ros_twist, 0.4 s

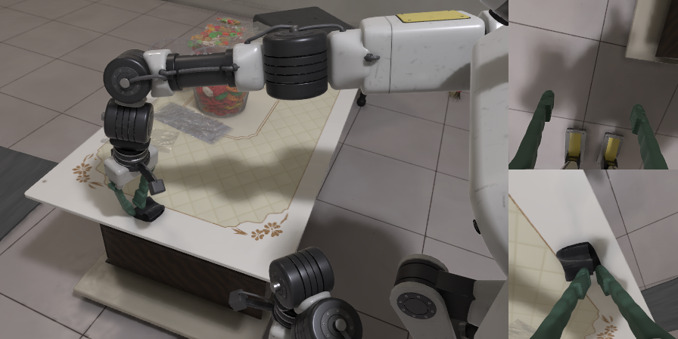R 837 -86 418, 15 -9 -98, 30 95 -4, 10. L 428 66 331, 0 0 -100, 0 -100 0, 124. Camera 380 464 1097, 25 -73 -64, -93 -37 7

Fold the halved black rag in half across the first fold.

right_twist: {linear: {x: 0.004, y: -0.001, z: 0.005}, angular: {x: 0.02, y: -0.03, z: 0.00}}
right_gripper: {position: 0.020}
left_twist: {linear: {x: 0.000, y: 0.000, z: 0.000}, angular: {x: 0.00, y: 0.00, z: 0.00}}
left_gripper: {position: 0.124}
